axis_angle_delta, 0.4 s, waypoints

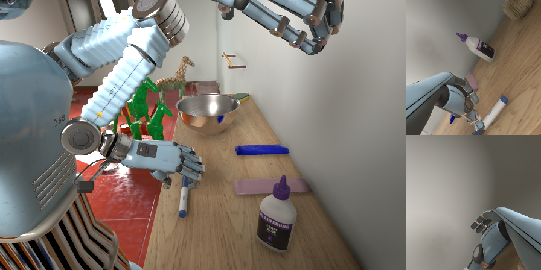R 555 -87 423, 36 69 -63, 81 -56 -14, 108, tips 16 23 126, 25 155 127, 7 155 127, -11 156 122, -28 156 103. L 391 9 63, 4 34 -94, -100 0 -4, 43, tips 16 -59 128, 25 -119 127, 6 -119 127, -11 -120 122, -28 -123 106. Camera 461 -410 426, -1 88 -48, 100 -1 -4

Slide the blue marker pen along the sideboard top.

right position: 0.0 0.0 0.0
left position: 0.9 1.8 -1.1; rotation: 0.84 -0.35 -0.43 5.2; thumb: 0.0 0.0 0.0; index: 0.0 0.0 0.1; middle: 0.0 0.0 0.1; ring: 0.0 0.0 0.0; little: 0.0 0.0 0.0
